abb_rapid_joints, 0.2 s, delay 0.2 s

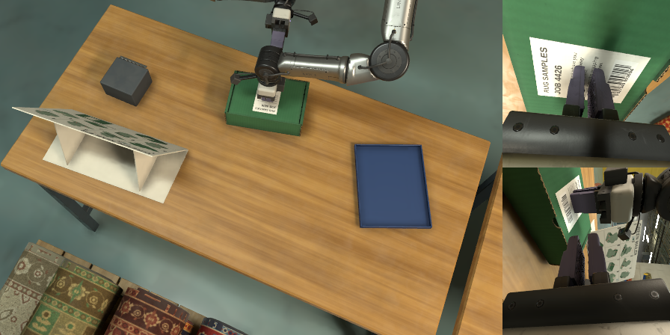R joints 35 21 -117 117 -52 -97 8, 273 -3 144, 93 25 -26, 25 7 97, 9. L joints 54 21 -92 95 54 -79 4, 418 36 88, 1 0 -100, -97 -26 0, 9. Torso joints 499. Base. Camera 1174 362 1449, -35 -18 -92, -44 90 -1
T_ROB_R: MoveAbsJ [34.5,21.3,-116.7,117.5,-51.9,-97.1,8.2], vmax, fine, tool0;
T_ROB_R: g_MoveTo 8.9;
T_ROB_L: MoveAbsJ [53.6,21.1,-92.2,95.4,53.9,-78.8,3.8], vmax, fine, tool0;
T_ROB_L: g_MoveTo 8.8;
Set_torso [499.0];
Set_base [0.0,0.0,0.0];

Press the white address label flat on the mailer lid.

T_ROB_R: MoveAbsJ [34.5,21.2,-116.7,117.4,-52.0,-97.2,8.3], vmax, fine, tool0;
T_ROB_R: g_MoveTo 9.4;
T_ROB_L: MoveAbsJ [53.2,21.6,-92.3,100.1,53.2,-81.2,7.3], vmax, fine, tool0;
T_ROB_L: g_MoveTo 9.3;
